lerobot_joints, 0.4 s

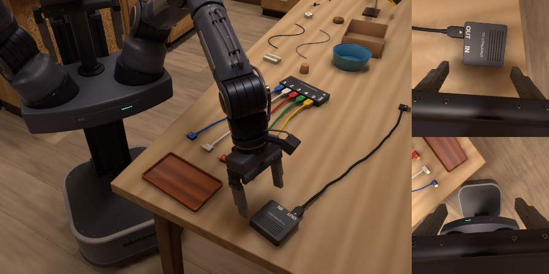R joints -32 29 7 64 -19 99 37, 444 -34 321, 0 0 -100, 0 -100 0, 110. L joints -7 58 -6 52 -25 56 31, 706 209 54, 29 10 -95, 32 -95 0, 100. Torso joints 435. Camera 1076 -88 616, -68 32 -66, 43 90 -1
{"right_j1.pos": -32.3, "right_j2.pos": 28.6, "right_j3.pos": 6.8, "right_j4.pos": 64.5, "right_j5.pos": -19.1, "right_j6.pos": 99.5, "right_j7.pos": 37.4, "right_grip.pos": 100, "left_j1.pos": -6.8, "left_j2.pos": 58.2, "left_j3.pos": -6.4, "left_j4.pos": 51.7, "left_j5.pos": -25.1, "left_j6.pos": 56.3, "left_j7.pos": 31.1, "left_grip.pos": 91, "t1.pos": 434.6}

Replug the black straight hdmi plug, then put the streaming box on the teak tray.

{"right_j1.pos": -32.3, "right_j2.pos": 28.6, "right_j3.pos": 6.8, "right_j4.pos": 64.5, "right_j5.pos": -19.1, "right_j6.pos": 99.5, "right_j7.pos": 37.4, "right_grip.pos": 100, "left_j1.pos": -6.3, "left_j2.pos": 61.9, "left_j3.pos": -6.8, "left_j4.pos": 50.0, "left_j5.pos": -25.1, "left_j6.pos": 54.4, "left_j7.pos": 32.1, "left_grip.pos": 81, "t1.pos": 434.7}
